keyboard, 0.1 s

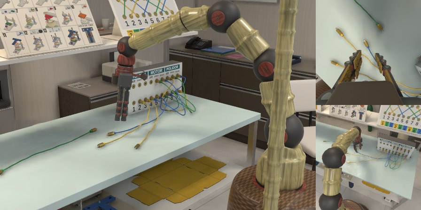R -153 558 1627, -13 99 -2, -23 -1 97, 44. Base. Camera 1467, 0 30 95, 100 0 0

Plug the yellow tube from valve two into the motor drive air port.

> a9 f5 s19 q4
